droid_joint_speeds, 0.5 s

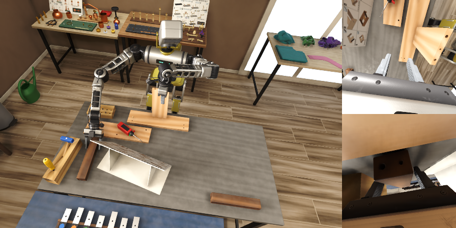R joints 72 41 -94 55 76 -26 16, 689 -333 778, 70 9 -71, -13 99 0, 74. L joints 120 19 -93 78 116 -102 151, 452 68 1102, 0 0 -100, -100 0 0, 42. Torso joints 346. Base. Camera 1209 193 1921, -62 -6 -78, -19 98 8

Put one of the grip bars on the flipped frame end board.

[0.00, 0.01, 0.00, 0.02, -0.02, 0.00, 0.02, 0.69, 0.00, 0.00, 0.00, 0.00, 0.00, 0.00, 0.00, 0.62, 0.000, 0.000, 0.000, 0.000]
